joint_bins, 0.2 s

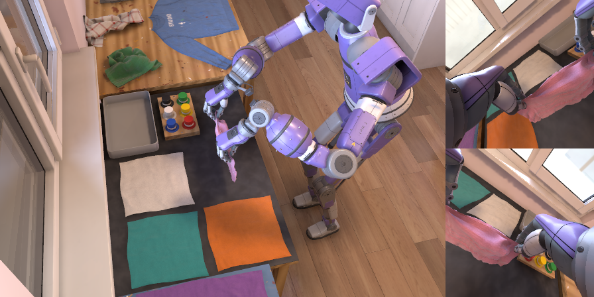R joints 75 13 -50 101 19 -103 56, 550 -13 183, -1 0 -100, 100 -8 -1, 0, tips 17 45 124, 21 59 126, 5 59 125, -13 53 122. L joints 70 38 -39 106 38 -87 36, 565 173 184, -1 0 -100, -100 9 1, 0, tips 15 -34 124, 21 -49 125, 3 -49 126, -13 -47 122. Torso joints 454. Base. Camera 840 1077 1392, -17 -60 -78, -96 28 -1

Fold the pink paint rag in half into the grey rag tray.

127 128 127 129 127 128 129 0 128 128 128 128 128 128 128 128 128 128 128 128 127 128 128 129 128 128 128 0 128 128 128 128 128 128 128 128 128 128 128 128 128 128 128 128
